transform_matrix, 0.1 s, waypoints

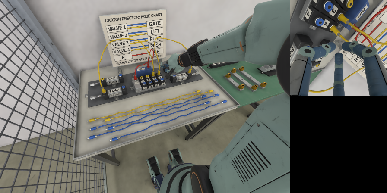R 508 -82 158, 68 12 -72, 71 13 69, 15, tips 0 -15 147, 14 8 147, -14 8 147. Base. Head -17 53. Camera 52 188 553, 58 -18 -80, -29 -96 0
matrix: -0.176 0.713 0.678 0.508 0.984 0.129 0.120 -0.082 -0.002 0.689 -0.725 0.158; gripper: 0.015; thumb: 0.000 -0.015 0.147; index: 0.014 0.008 0.147; middle: -0.014 0.008 0.147
base: 0.000 0.000 0.000
head: -0.297 0.923

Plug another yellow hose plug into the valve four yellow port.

matrix: -0.182 0.712 0.678 0.484 0.983 0.130 0.128 -0.083 0.003 0.690 -0.724 0.211; index: 0.013 0.008 0.147; middle: -0.013 0.008 0.147
head: -0.295 0.910
